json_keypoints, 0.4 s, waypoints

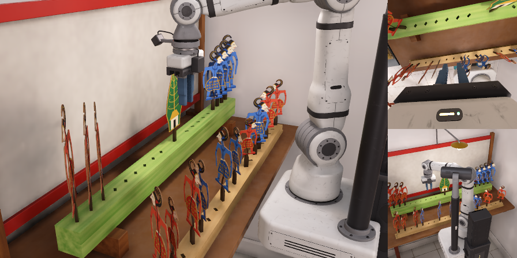R 377 206 1151, 0 -1 -100, -2 -100 1, 22. Base. Camera -90 1073 1468, 42 -82 -38, -89 -46 0
{"arm": {"points": [377.0, 207.1, 1271.2, 377.4, 227.4, 1151.1, 376.7, 185.6, 1151.3]}, "base": [0.0, 0.0, 0.000]}

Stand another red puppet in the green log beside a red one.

{"arm": {"points": [329.6, 349.4, 1252.1, 334.6, 369.4, 1132.0, 322.5, 329.4, 1132.2]}}
